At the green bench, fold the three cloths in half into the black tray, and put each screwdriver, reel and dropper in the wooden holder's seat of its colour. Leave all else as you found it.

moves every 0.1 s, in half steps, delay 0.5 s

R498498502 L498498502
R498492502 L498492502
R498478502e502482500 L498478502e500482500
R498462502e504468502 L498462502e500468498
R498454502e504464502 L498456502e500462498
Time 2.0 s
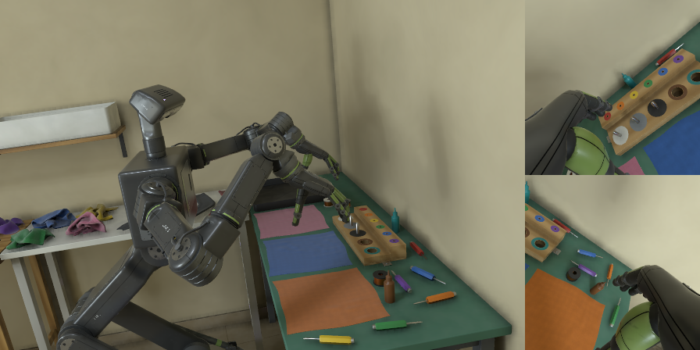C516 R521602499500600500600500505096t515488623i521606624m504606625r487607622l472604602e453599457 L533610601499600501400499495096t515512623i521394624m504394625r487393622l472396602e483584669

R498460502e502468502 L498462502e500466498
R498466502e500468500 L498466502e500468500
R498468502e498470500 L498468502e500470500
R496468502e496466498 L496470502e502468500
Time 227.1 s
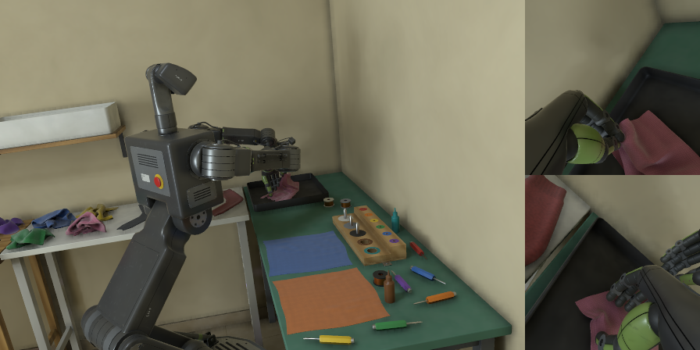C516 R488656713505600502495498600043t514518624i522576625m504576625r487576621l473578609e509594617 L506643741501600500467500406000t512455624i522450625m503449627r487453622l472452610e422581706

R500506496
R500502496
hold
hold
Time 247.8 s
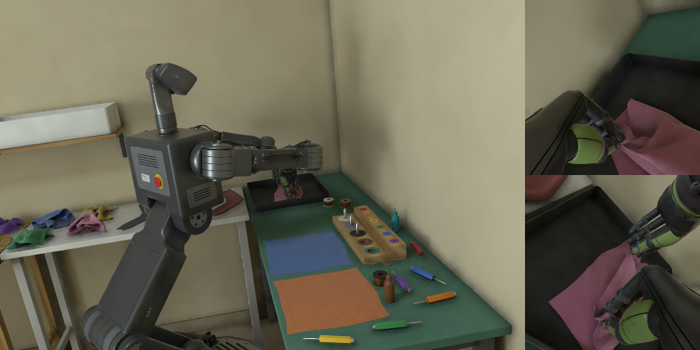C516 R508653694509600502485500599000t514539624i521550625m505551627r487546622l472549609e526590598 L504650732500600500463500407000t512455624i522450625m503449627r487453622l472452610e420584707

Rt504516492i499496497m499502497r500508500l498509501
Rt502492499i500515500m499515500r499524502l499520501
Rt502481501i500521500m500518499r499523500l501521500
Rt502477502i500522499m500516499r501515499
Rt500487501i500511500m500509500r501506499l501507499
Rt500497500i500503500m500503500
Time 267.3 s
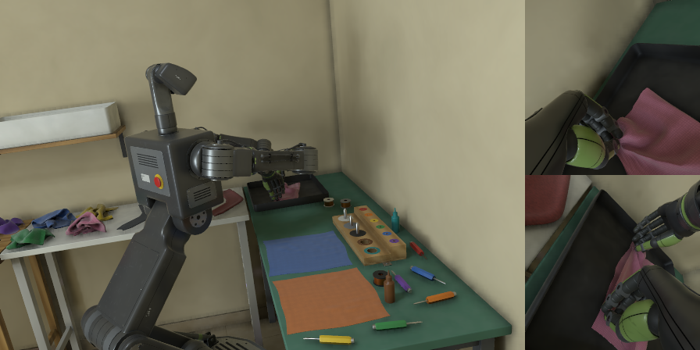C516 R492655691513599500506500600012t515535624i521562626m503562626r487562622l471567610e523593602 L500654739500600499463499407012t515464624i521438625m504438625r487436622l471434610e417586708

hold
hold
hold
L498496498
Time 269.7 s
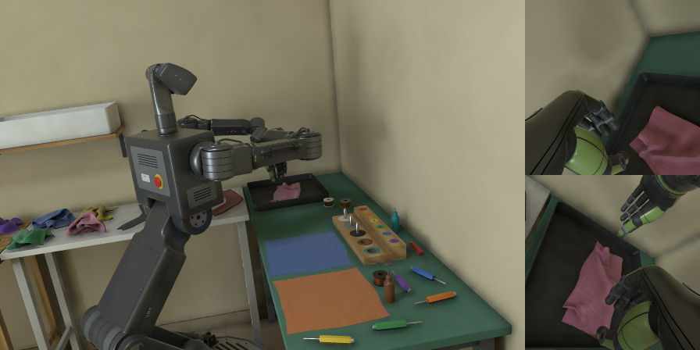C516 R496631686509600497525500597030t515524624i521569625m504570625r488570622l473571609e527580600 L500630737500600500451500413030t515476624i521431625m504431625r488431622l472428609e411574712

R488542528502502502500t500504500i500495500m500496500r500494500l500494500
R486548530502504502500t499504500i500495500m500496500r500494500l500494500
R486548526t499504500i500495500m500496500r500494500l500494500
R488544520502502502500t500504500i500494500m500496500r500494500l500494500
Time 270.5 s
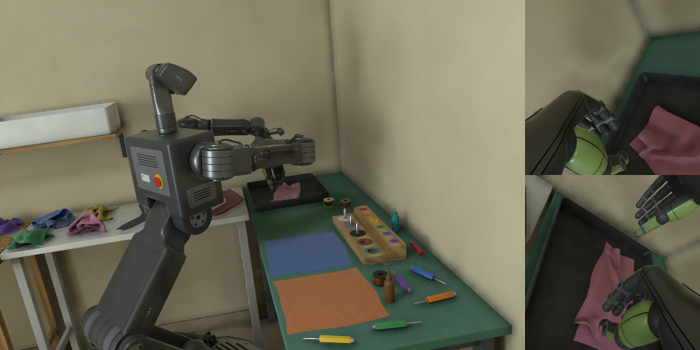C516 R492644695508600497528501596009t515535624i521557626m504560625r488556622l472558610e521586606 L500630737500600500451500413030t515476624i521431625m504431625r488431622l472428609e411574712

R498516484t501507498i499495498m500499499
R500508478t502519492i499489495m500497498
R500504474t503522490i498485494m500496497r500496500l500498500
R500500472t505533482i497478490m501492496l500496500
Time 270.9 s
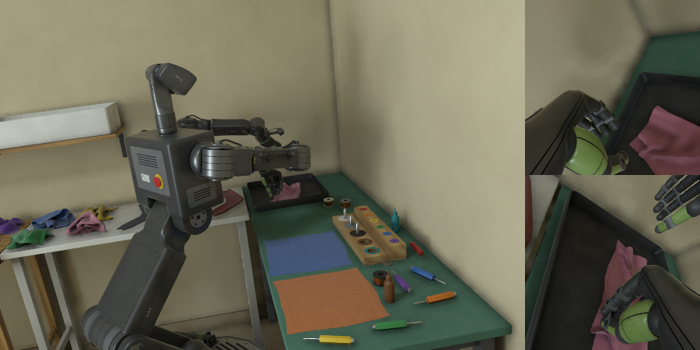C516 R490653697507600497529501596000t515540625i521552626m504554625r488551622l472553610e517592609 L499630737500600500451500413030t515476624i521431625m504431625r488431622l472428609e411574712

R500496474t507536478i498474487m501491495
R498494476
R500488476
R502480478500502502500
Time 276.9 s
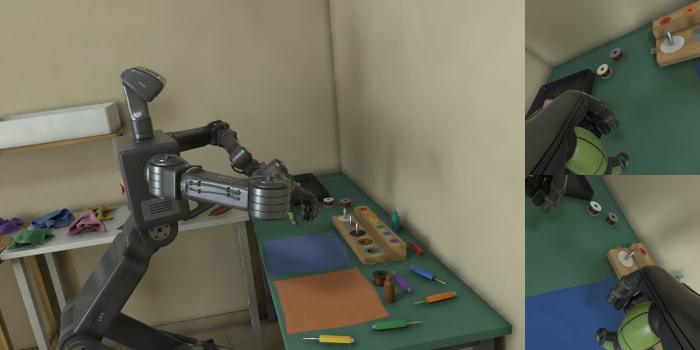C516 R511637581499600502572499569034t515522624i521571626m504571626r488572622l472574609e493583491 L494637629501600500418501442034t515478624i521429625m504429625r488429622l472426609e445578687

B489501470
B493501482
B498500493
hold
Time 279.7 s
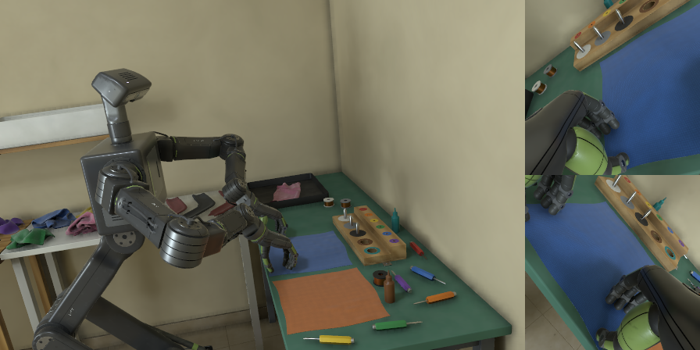C516 R492658549500600502589499546034t515522624i521571626m504571626r488572622l472574609e446593466 L490658598501600498405501469034t515478624i521429625m504429625r488429622l472426609e458589664

R498504502 L498504502
R498506502 L498506502
R498506502 L500506500
R498506500 L500506500
L498506500
Rm501501500 L498508502
Rt501501500 L498506502t501499501
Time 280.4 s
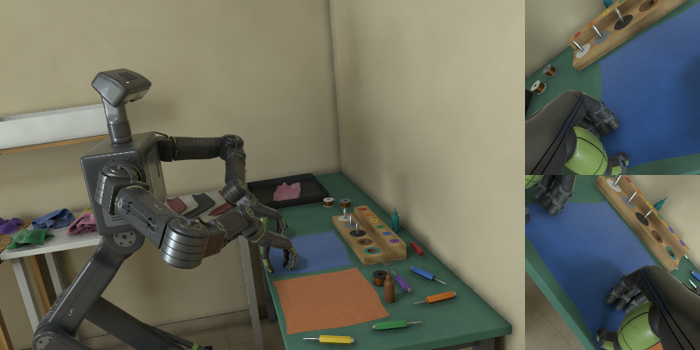C516 R492658549500600502589499546034t515522624i521571626m504571625r488572622l472574609e446593466 L490658598502600498405501469034t515478624i521429625m504429625r488429622l472426609e458589664

hold
Rt502501500 Lm500500501
hold
L498506502
hold
Lt502499500
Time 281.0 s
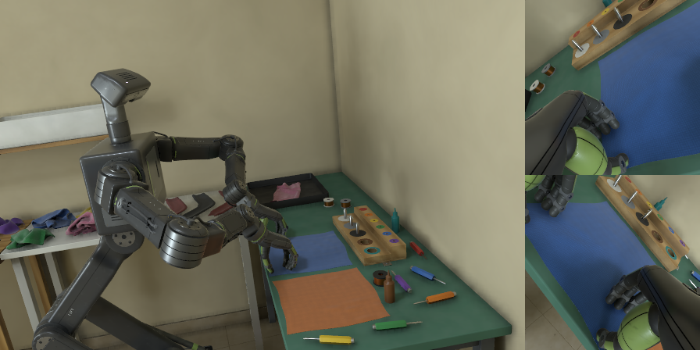C516 R492658549500600502589499546034t514522624i521571626m504571625r488572622l472574609e446593466 L490659598501600498405501469034t514478624i521429625m504429625r488429622l472426609e458590664

Lm500499500
Ri500500499m499500499
Rt501505500i500494500m499495500r500494500l500494500 Lt501494500i500505500m500505500r500506500l500505500
Ri500495500
R498506500500500502500i500496500r500494500l500495500 L498506502500500500500t501494500i500505500m500506500r500506500l500505500
Rt501505500i500494500m500495500r500494500l500495500 Lt501498499i500505500m500506499r500506500l500505500
Rt501506500r500494500l500495500 Li500505500m500506499r500506500l500505500
Rt501501500i500495500m501495500r500494500l501495500 Li500505500m500506500r500506500l500505500
R498508500500500500500i500494500m501500500r500494500l501495500 L498504502i500505500m500505500r500506500l500505500
R498506500i500494500r500494500l500495500 L498504502t501499500i500505500m500505500r500506500l501505500
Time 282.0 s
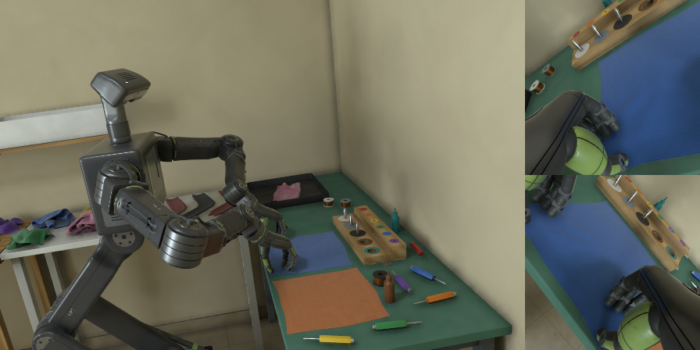C516 R491658549499600502589499546029t514523624i521567625m504567625r488566622l472569609e446593466 L490659598501600498405501470029t514477625i521433625m504432626r488434622l472431609e458589664

Ri500494500r500494499l500496500 Li500505500m500506500r500506499l501505500
Ri500492499r500494499l500495500 L496506502i500506500m501500500r500506499l500505500
Rt500506500i500496499m500499500r500501500l500498500 Li500506500r500505500l500505500
Rt501521495i499489496m500494498r500502500l500499500 Li500506500r500505500l500505500
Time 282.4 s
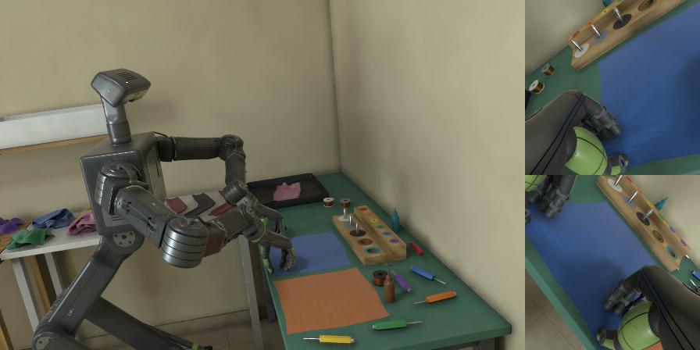C516 R492658549499600502588500547025t514523625i521561626m504565626r487559622l472563609e446593466 L490659598501600498405501470024t514478624i521439625m504438625r488441622l472437609e458590664

Rt504536487i498481491m500489496r500501500l500499500 L494506500i500506499l500505500
R500506500t506544479i498479489m500487495l500498500 Lt500490498i499506497m500503499r500499500l500502500
Rt505530484i500483491r500498500l500498500 Lt502474493i499512495m500508498r500498500l500501500
R498502500r500498500l500498500 Lt504461484i498516491m500512495
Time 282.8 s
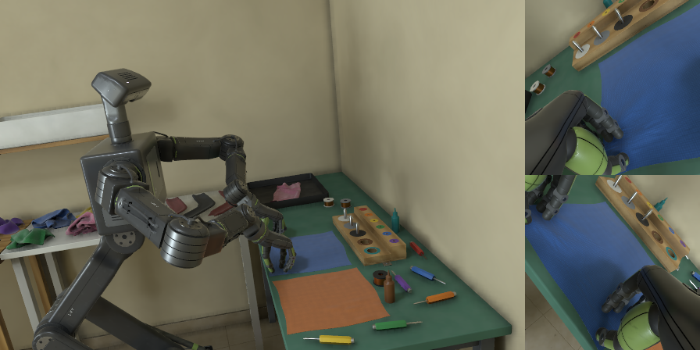C516 R492658549500600503588499547023t515523625i521556627m504566626r487551621l472557609e446593466 L491659598502600498405501469019t515477624i521446626m504441625r488449621l472444609e458589664

Rt507525486i499481491m500496499r500497500l500497500 L494506500t504466484i498517491m500512495r500501500l500502500
R498498502t503495505i501501502m500502504r500495500l500495500 L498496502i497519489m500509496r500502500l500503500
R498498502t503495505i501500501 L500496502500500500500t506475487i497521489
Rt503498503i501500500m500499502 L500498502t507475486m501507498
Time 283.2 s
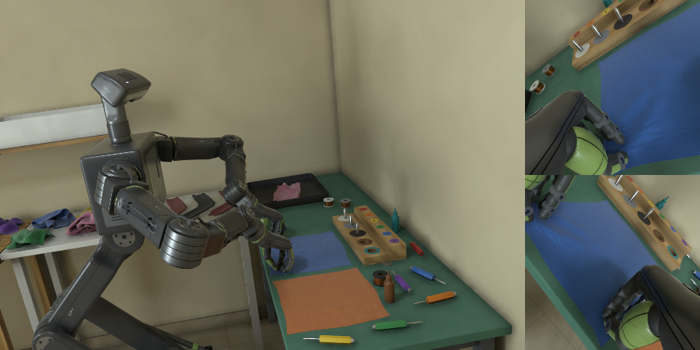C516 R492659549499600502588500547000t513543620i520548623m504554621r487553621l472555609e446594466 L491659598502600498405501469010t515472623i521454624m504440625r488452622l472448609e458590664

Rt503503502m500497501 Lt507474486m501508498r500501500
Rm500496501 Lt508474486m501509497
Rt503506500m500495500 Lt508474486m500510496
R496504502m500494499 L496500500
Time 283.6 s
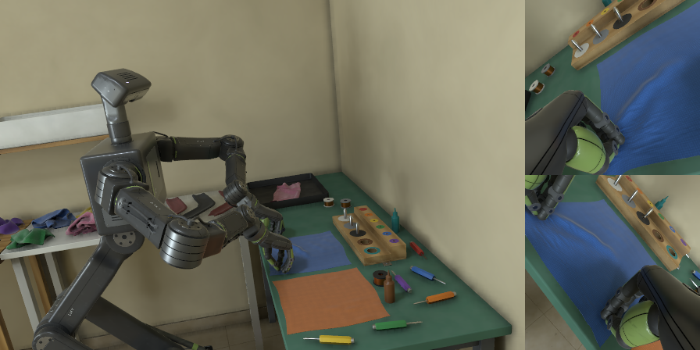C516 R492658549499600502588500547000t512542622i521547625m504554624r487549622l472551609e446593466 L491659598501600498405501469000t512456620i521454624m504449622r488452622l472451609e458590664

Rt505517494i498493498m500496498 Lt508473485m501510495
Rt507534485i497484493m501491495 L496504502m503510495
R496506502498500500500t508544475i497476488m501487493 L496506502
Rt508541476 L496504498498500502500t508474485m501511495
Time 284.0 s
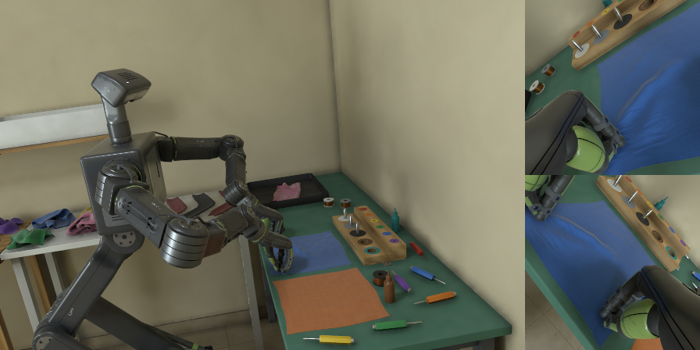C516 R492658549499600502588500547000t512542625i522549625m504551626r487547622l472549609e446593466 L491659598502600498405501469000t511454620i520457623m504449624r488453622l472451609e458590664

hold
L498506498
R494506504
Ri496476487
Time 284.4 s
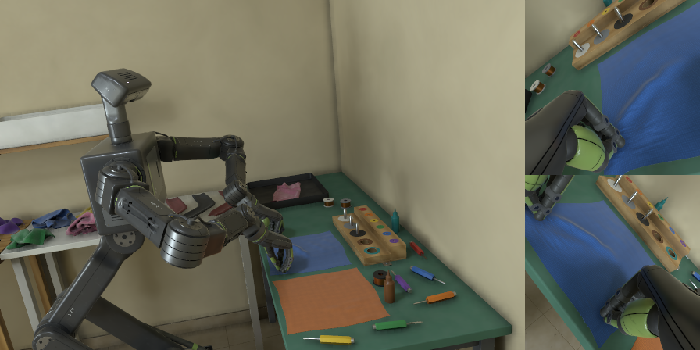C516 R492658549500600502588499547000t513548624i522549625m504550625r487547622l472549609e446593466 L491659598502600498405501469000t512453620i520458623m505449624r488453622l472451609e458590664

hold
hold
Ri496477488
hold
hold
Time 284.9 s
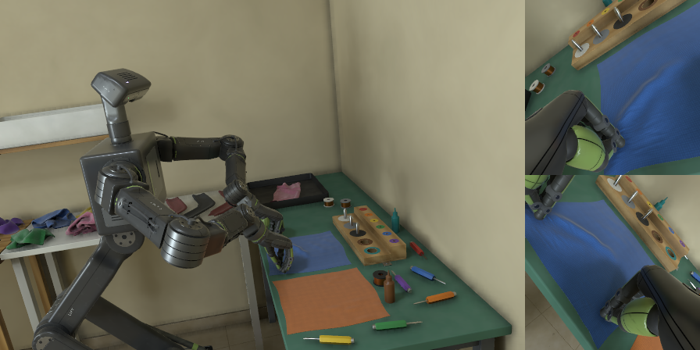C516 R492658549500600501588499547000t514549624i522548625m506550625r487547622l472549609e447593467 L491659598501600498405501469000t511453619i520458623m504449624r488453622l472451609e458590664

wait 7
R496494502 L498496500
R498480502 L500484502
R504466502m499486492 L504468502
R506460502 L506460502
R502474502 L502474502
hold
Rt501493501i500502501m499500500r500504500l500504500 Lt507480490i499509494m501510495r500496500l500496500
R500498500 Lt505488494i500505497m500507497
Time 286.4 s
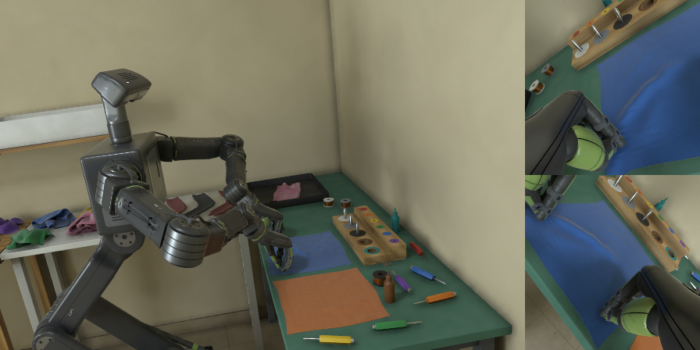C516 R492657549499600501588500547000t514549623i522549625m506551627r487547622l472549609e447593466 L491658598501600498405500469000t511453619i520458623m504449625r488453622l472451609e458589664

Rt501494500i501502501m499501500 Lt504496498i501501500m500505498
Rt501498499i501500500m499500499 Lt502504501i501496502m500502500
Lt501509502i500494502m501501500
Lt501508502
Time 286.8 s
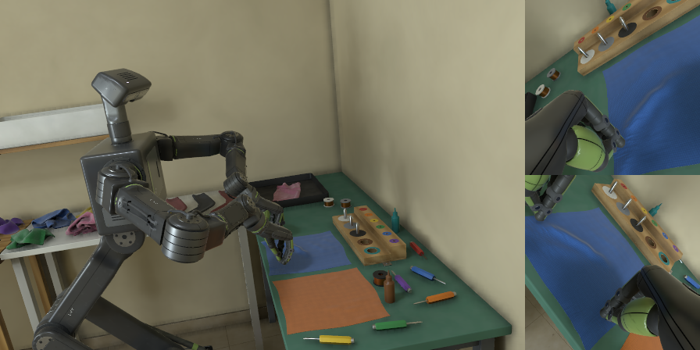C516 R493652549499600501588500547000t513550623i522548625m505551626r487547622l472549609e447590466 L492653598501600498405500469000t511453620i520458623m504449625r488453622l472451609e458586665

Rt500501499i499500500
Rt501502499m500499500
Ri500501500
Rt501501500i501501500m499500500r500501500 Lt501506502i503493503m500499500r500499500l500499500
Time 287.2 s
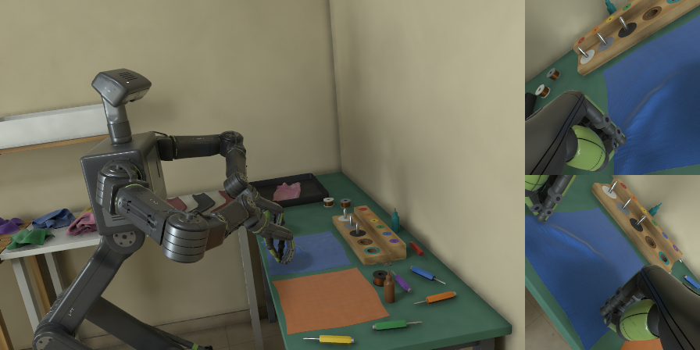C516 R493652549499600501588500547000t513545623i523550626m503551626r487551621l472553609e447590466 L492653598501600498405500469000t512454620i523455624m503449625r488449622l472447609e458586665

Rt500490502i501511503m500509502r499510502l498509502 Lt501514503i503485505m500491502r499490502l498491502
R498500502502502500500t500473503i503527504m499525503r499522502l498523503 L498498500500502500500t501526503i502470505m499478502r499475502l498481502
Rt501465501i502538502m499533501r500532500l501527501 L498498500500504498500t501528501i501466501m500469500r500472500l500475501
R498500502500504500500t501473499i500525499m501523498l502522498 L498500500500506498500t501521500i499474499m500478498r501481499l502477499
R498500502500504500500i498516497m502512497l502513497 L498500502500508500500i498484498m501487498r501490498
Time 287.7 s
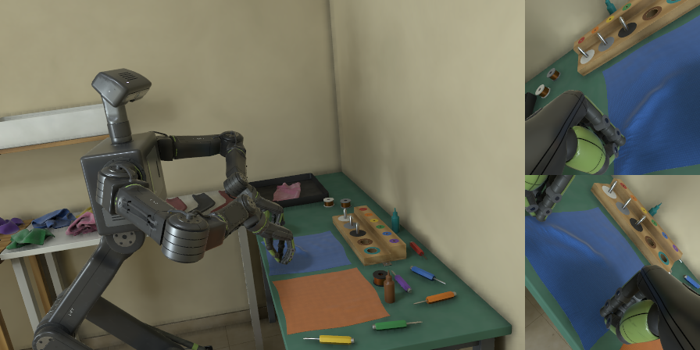C516 R493652549499600501588500547000t512544622i522550625m502551626r487551622l472553609e447590466 L492653598501600498405500469000t511458620i522456623m504449626r488449622l472447609e458586665

R496502502502504500500t501495499m502504498r501505499l501507498 L498500502500508500500t501504500i498494498r500493499l501492498
R496502502 L496500500498508500500
R498502502500504500500i499501499 L496500498498506500500t501500501i499500499
R498502502l500501500 L496500500500506498500
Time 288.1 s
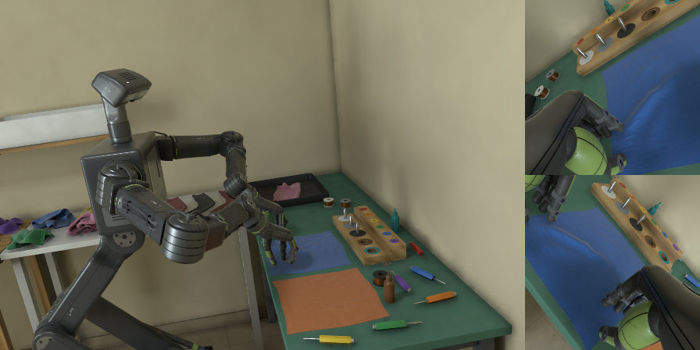C516 R493652549499600502589500546038t513520625i524571629m501574628r486573623l470575612e447590466 L492653598501600498404501471039t512482624i524429629m503427627r487427623l470428612e458586665

R498502500500502500500t501501501i499499499m501500500 L498502502t501499501
R498502500 L498502502500502500500i499500499
R498502502 L498502502
R498502502 L498502502
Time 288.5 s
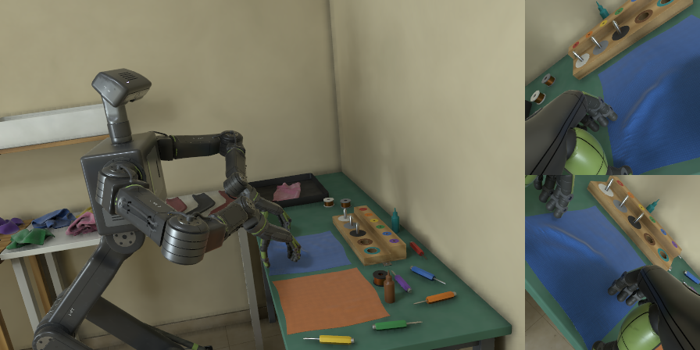C516 R493653549499600503590499543065t514507624i522587627m503586625r488587622l472588609e447591466 L492653598501600497403500476063t514493623i522415626m504414625r487415622l472413609e457586666

R498502500 L498502502
R498502500 L498502500
R498502502 L500502500
hold
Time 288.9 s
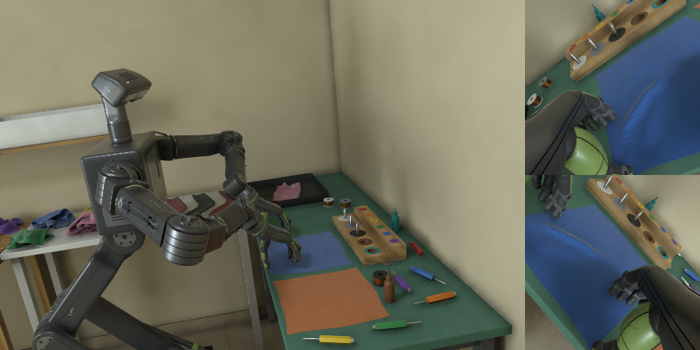C516 R493653549499600503591500542064t515507624i521586625m504586625r488587622l472589609e447592466 L491654597501600497402501480063t515492625i521415626m504414625r487414622l472412609e457586667

R498500502 L498500502
R498500500
L498500500
L498500500
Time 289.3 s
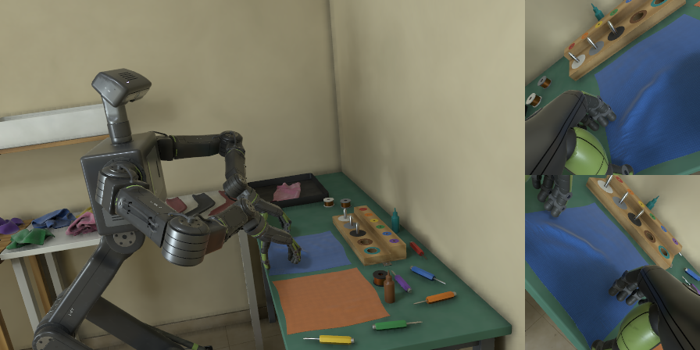C516 R493654549499600503591500542064t515508624i521586625m504586625r488587622l472589609e447592466 L491655598501600497402501480062t515492625i521415625m504414625r487414622l472412609e457586667

hold
hold
R498504502 L494504502
R498510502 L492510504
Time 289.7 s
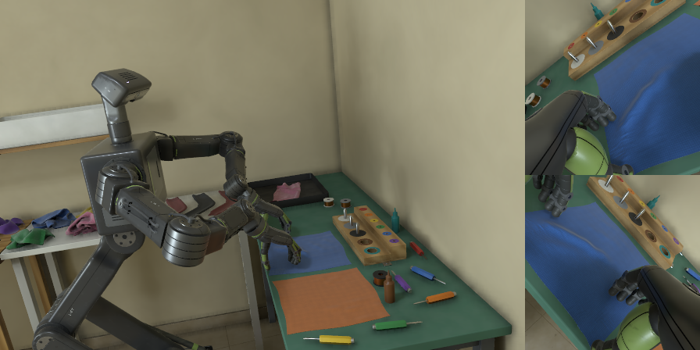C516 R493655550499600503591500542064t515508624i521586625m504586625r488587622l472589609e447593467 L491655598501600497402501480062t515492625i521415625m504414625r487414622l472412609e457586667

R498512502 L492512504
R498510502 L496510502
L498504502
hold
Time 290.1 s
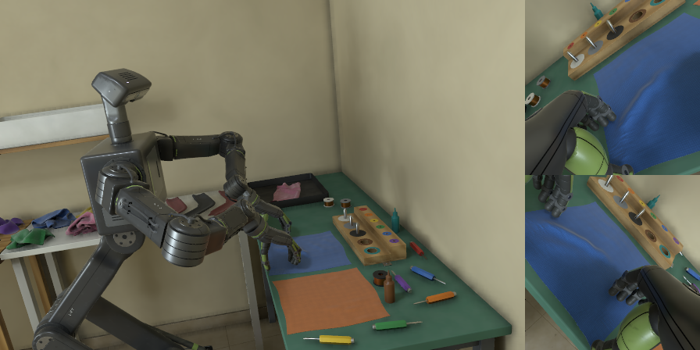C516 R493655549499600503591500542064t515508624i521586625m504586625r488587622l472589609e447593467 L491656597501600497402501480062t515492625i521415625m504414625r487414622l472412609e457587667

hold
R498500500 L498500502
R498502500 L498502500
R498504500 L498506500
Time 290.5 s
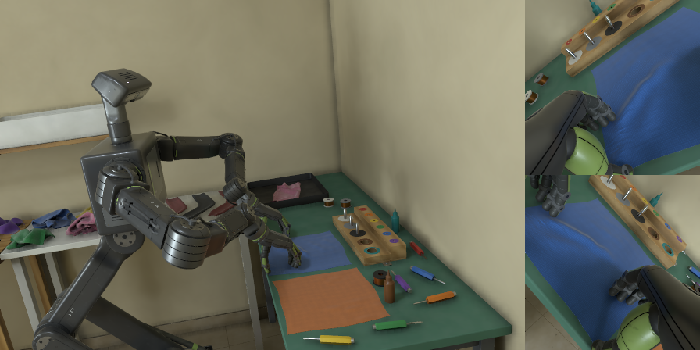C516 R493658550499600503591500542064t515508624i521586625m504586625r488587622l472589609e447594467 L490658598501600497402501480062t515492625i521415625m504414625r487414622l472412609e457588667

R498506500 L498506500
R498506500m499500500 L498508500
hold
R498508500
Rt501500500 L498506500
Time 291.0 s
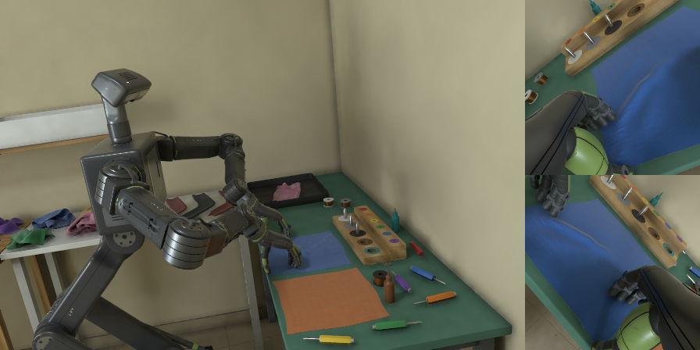C516 R493658550499600503591499542064t515508624i521586625m504586625r488587622l472589609e447594467 L490659598502600497402501479062t515492625i521415625m504414625r487414622l472412609e457588667

R498506500t501500500m500500501
hold
Lt501499499
Rm500501501
hold
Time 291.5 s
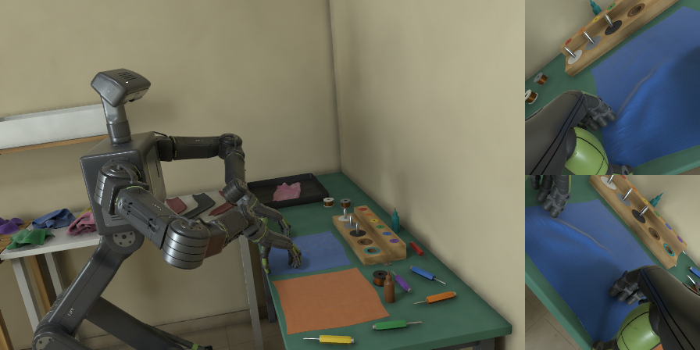C516 R493658550499600503591499542064t514507624i521586625m504586625r488587622l472589609e447594467 L490659598502600497402501479063t514492625i521415625m504415625r487414622l472412609e457589667

Lt501498500
Rt502501500 Lt501498501
Rt501512500i500488500m500488500r500488500l500488500 Lt500486501i500513501m500512501r500512500l500512500
Li500513500
Rt500512500i500488500m500495500r500488500l500490499 L496506502500500500500i500512500m500505500r500512500l500510500
Rt500511500i500490500m500504500r500489500l500490500 Lt500490500i500506500m501498499l500505500
Rt500511500i500495500m500504500r500495500l500495500 Lt500491500i500505500r500505500l500505500
R498506498t500511500i500496500r500495500l500495500 Lt500496500i500504500r500505500l500505500
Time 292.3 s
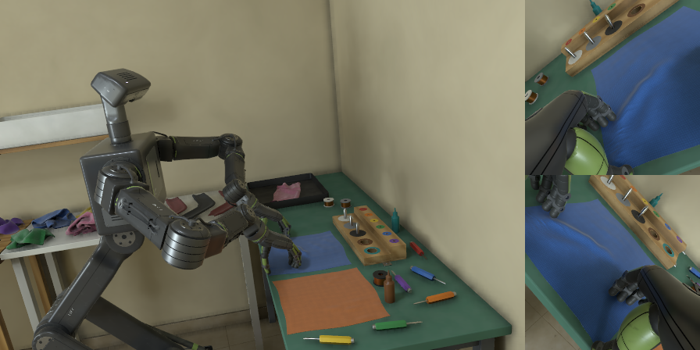C516 R493658550500600503591499542064t514507624i521586625m504586625r488587622l472589609e447595467 L490659598502600497402501479062t515492624i521415625m504415625r487414622l472412609e457589667

Rt500502499i500499500m500499500r500501500l500501500 Li500501500m500501500r500501500l501500500
R502506500t501518496i499490498m500493499r499500500l501500500 L502506502t501483496i500508498m500506500l501499500
Rt503533490i499483495m500488498 Lt503468489i500516495m500510498r500499500
Rt504540484i499479492m500485497r500499500l500499500 Lt505458481i499521492m500513497r500501500l500501500
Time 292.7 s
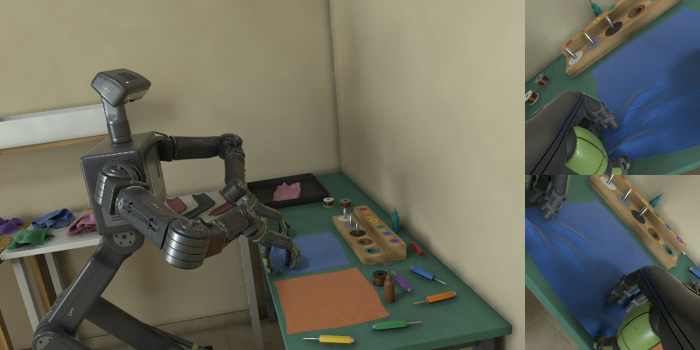C516 R493658550499600503591499542047t515514625i521571626m504582625r488572622l472574609e447594467 L490659598502600497402502479041t515480625i521429626m504419626r487428622l472426610e457589667

Rt503527488i500484494m500485498r500496500l500496500 L496504502t504473486i499516494m500513498r500503500l500503500
R494504498i500485494m500489498r500495500l500495500 L494504502t503481490i499514495m500509499r500503500l500504500
Rt502515494i499484495m500493500r500494500l500494500 Lt503484493i500513496r500504500l500504500
R494506502t502509497i498485496r500494500l500494500 L496504502t502489496i500512497m500500501r500504500l500504500
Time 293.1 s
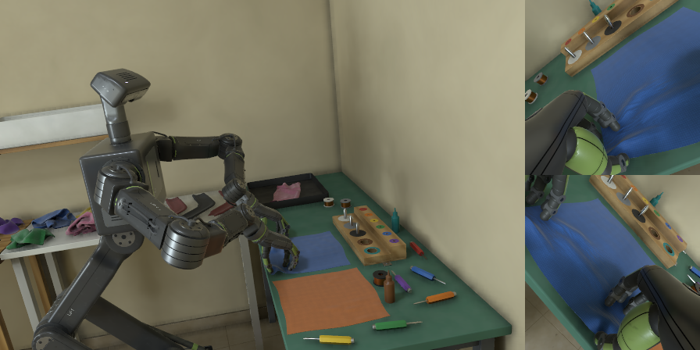C516 R493658550499600503591499542030t516527623i521562624m504582625r487569622l473571609e447594467 L490659598502600497402501479026t515469623i521437624m504419625r487431622l473428609e457589667

Rt501503500i497488497m500499501r500494500l500495500 L498506502t501496499i500508498m500498501r500504500l500504500
R496508502500500502500t501499502i498491498m500500501r500495500l500495500 Lt501500500i500507499m500498501r500504500l500504500
Rt501496502i499493498m500501501r500496500 Lt500502502i500505500m500498501
Rt501495503i500494499m500501501l500497500 Lt500504502i500503500m500497501
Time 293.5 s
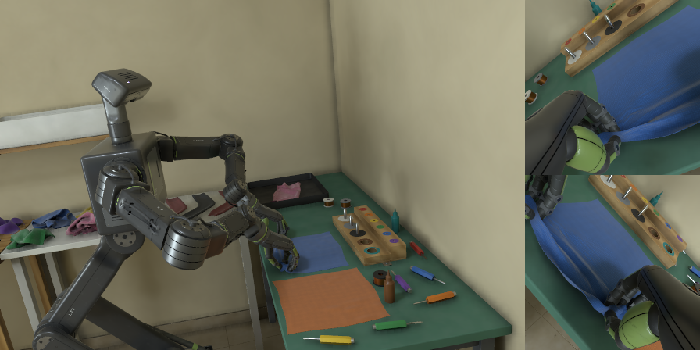C516 R493659549500600503591499542000t516547617i522556623m504567622r487566622l473567609e447595467 L491659598502600497402502479003t515455619i520442623m504432623r487433622l473431609e457589667

Rt501495502i500496499r500498499 Lt500505502i500501500
Rt501496502m500501501 Lt500504502r500501500l500501500
Ri499498500r500499500l500499500 Lt500504501
Rt500497501 Lt500503501
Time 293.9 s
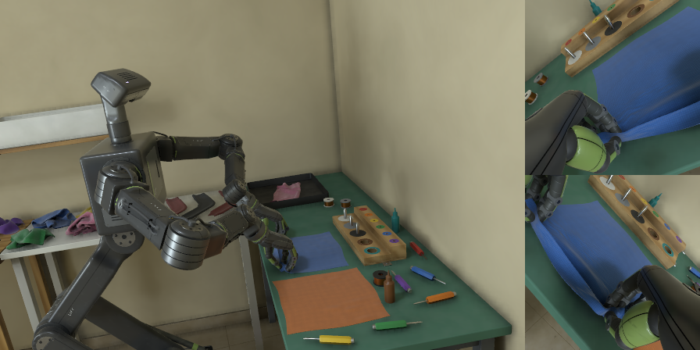C516 R493658550500600504591498542000t515545619i521555625m504565623r487558622l473560609e447595467 L491659598503600497402502479003t516456620i521442624m504432623r487438622l473436610e457589667

Ri500498500r500499500l500499500 Lt500504501i500499500m500498501
Rr500498500l500499500
hold
R492508498t501511497i499492497m500497499 Lt501493498i500505499m500501501
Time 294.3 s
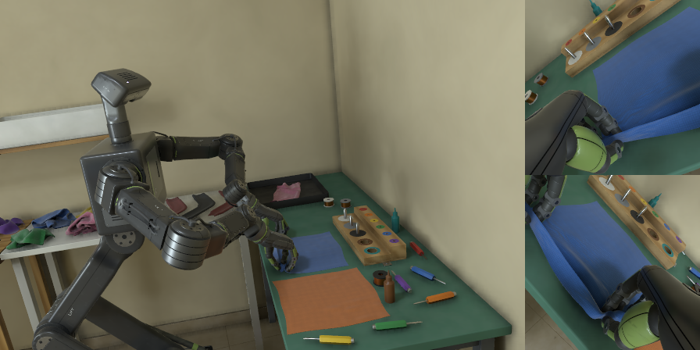C516 R494658550500600504591498542006t515538623i521553625m504566624r487555621l472557609e447595467 L491659598503600497402502479008t515461623i521444624m504431624r487440622l473438610e457589667

R492506498t503524490i499485494m500493498 L494504502t502479491i499512495m500505499
Rt505535481i498478489m501489496 Lt505467482i499519492m500509498
Ri497477489l500499500 Li499519491
R492504502t505530483m500493498r500499500l500498500 Lt505471483i498520491m500506498r500501500l500501500
Rt506530483i497475488m500493498r500498500l500498500 L496504502i497522490m500506498r500502500l500502500
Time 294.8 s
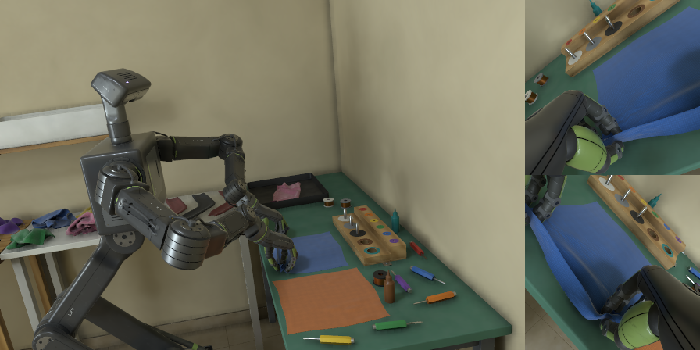C516 R494658550500600504591498542009t515535624i521552626m504566625r487554622l472556609e447595467 L491659598503600497402502479009t515461623i521443624m504430624r487440622l473438609e457589667

Rt507531482i497473487r500497500l500497500 L498504504i500523490
Rm500492497 Lt506472484i499524490r500502500l500502500
Ri497473486r500498500
Rt507532482l500499500 Lt505472483m500506498
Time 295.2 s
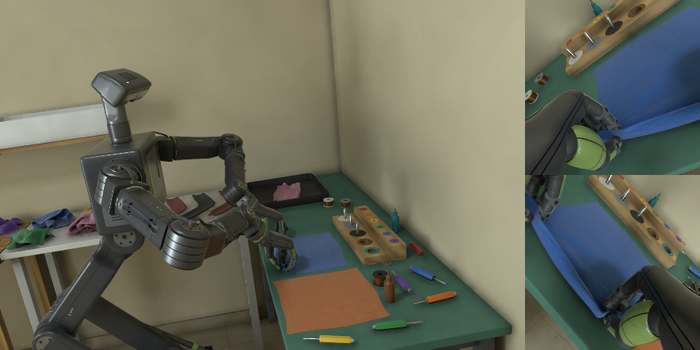C516 R493658550500600504591499542000t513544621i521553626m505560623r487553622l472555609e447594467 L490659598503600497402502479000t514454620i520443625m504436623r487440622l473438609e457589667

Rr501498500 Lt506471483i498525489r500501500l500501500
Ri496473486 L498504504
Rt507532481m501492497l501499500 Lm500506498r500501500l500501500
R498504500i496472486 Lt507470482i498526488m500507498r500501500l500501500
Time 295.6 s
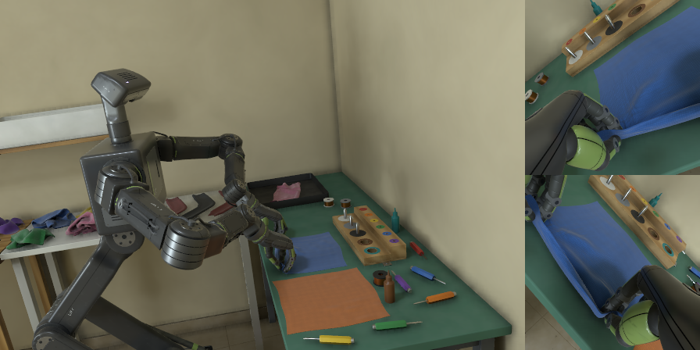C516 R493658550499600504591499542000t513544621i522552626m504558624r487551622l472552609e447594467 L490659598502600497402502479000t515453620i523443625m504437623r487442622l473440609e457589667

Lr500501500l500501500
R498494502 L500496504i498526488r500501500
R500480500 L502482502t506469482r500501500l500501500
R506462500 L506462502r500501500
R508450500 L508450504i497527487m501506497r500501500l500501500
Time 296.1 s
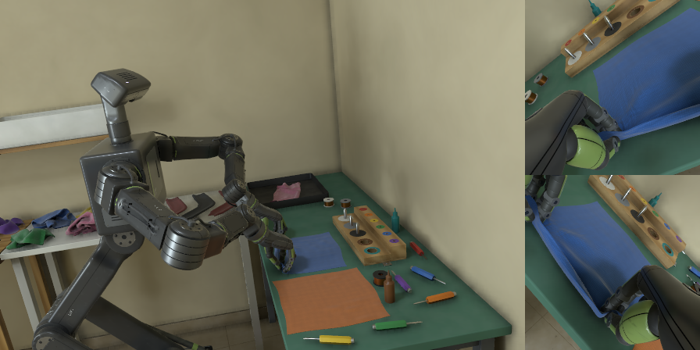C516 R493658550499600504591499542000t513545622i522553626m504558624r488549622l472551609e447594467 L490659597502600497402502480000t514454621i521443626m504438623r487444622l472442609e457589667

R506460500 L506460504t506470481
R502482502 Li497528487
hold
hold
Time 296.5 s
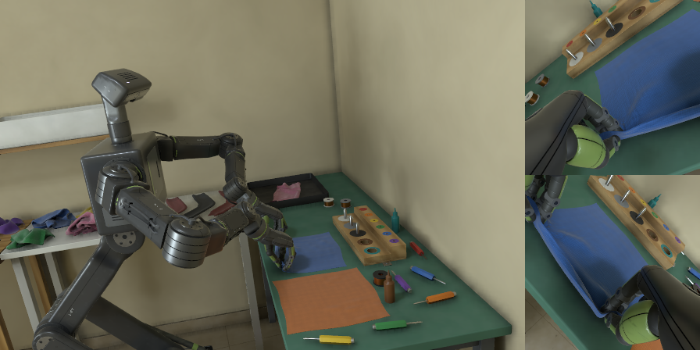C516 R493656550499600504591499542000t513545622i522552626m504558624r488549622l473551609e447594467 L491657598502600497402501479000t514453621i522443627m504439623r487445622l472443609e457588667

hold
L498498502
hold
R498496500 L498496502
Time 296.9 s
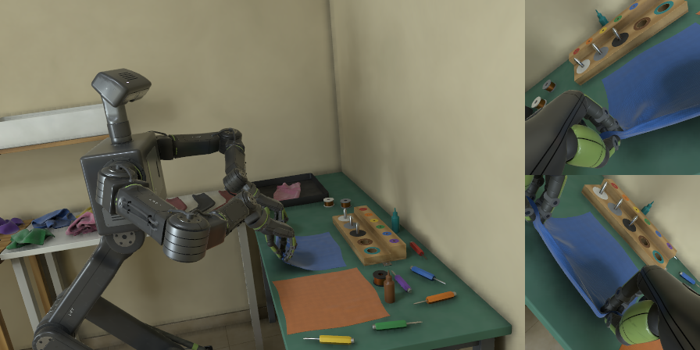C516 R495649550499600504591499542000t513545622i522552626m504558624r488549622l473551609e448590467 L492650598502600497402501480000t514453621i522443627m505439623r487446622l472444609e457583668

R506476500 L506476502
R516450500 L516452502500496500500
R520436502500500498500 L520438504500494500500
R520434502 L522434504500496498500
R520432502 L522432504500496498500
R522428504500502498500 L522430504500494498500
R522426504 L524428504
